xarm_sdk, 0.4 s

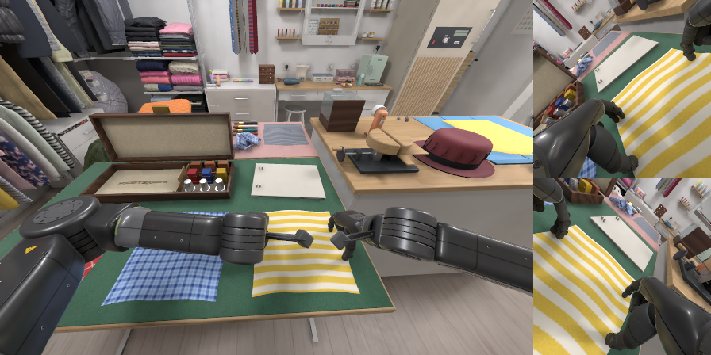R 424 -220 819, -1 0 -100, 99 11 -1, 47, tips 15 4 125, 15 89 125, 6 44 75, -10 40 66, -22 39 59. L 429 -6 819, -1 0 -100, -99 11 1, 69, tips 15 -5 124, 23 -89 125, 6 -89 125, -10 -40 66, -21 -39 60. Base. Head -3 30. Camera 170 -6 1269, 77 -4 -64, -5 -100 1
right.set_servo_cartesian([423.5, -219.6, 819.1, -179.6, 0.1, 96.1])
right.set_gripper_position(419)
right.move_thumb(15.3, 4.3, 124.8)
right.move_index(15.4, 89.5, 125.3)
right.move_middle(6.5, 43.7, 74.5)
right.move_ring(-9.7, 40.1, 65.8)
right.move_little(-21.5, 38.9, 59.2)
left.set_servo_cartesian([429.2, -6.4, 819.3, 179.6, -0.2, -96.3])
left.set_gripper_position(614)
left.move_thumb(14.7, -4.8, 124.4)
left.move_index(23.4, -89.1, 125.4)
left.move_middle(5.9, -89.2, 125.4)
left.move_ring(-9.7, -40.3, 66.0)
left.move_little(-21.3, -39.0, 59.7)
base.move(0.0, 0.0, 0.0)
head.move(-2.9, 30.0)

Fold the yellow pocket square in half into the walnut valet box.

right.set_servo_cartesian([423.4, -219.4, 815.2, -179.6, 0.1, 96.1])
right.set_gripper_position(420)
right.move_thumb(15.3, 4.4, 124.9)
right.move_index(15.6, 90.4, 125.9)
right.move_middle(6.5, 43.7, 74.6)
right.move_ring(-9.8, 40.1, 65.7)
right.move_little(-21.1, 38.9, 58.9)
left.set_servo_cartesian([429.8, -6.7, 815.2, 179.6, -0.2, -96.3])
left.set_gripper_position(613)
left.move_thumb(14.8, -4.2, 124.4)
left.move_index(23.4, -88.9, 125.4)
left.move_middle(5.9, -88.5, 124.9)
left.move_ring(-9.8, -39.6, 66.0)
left.move_little(-21.0, -38.8, 59.9)
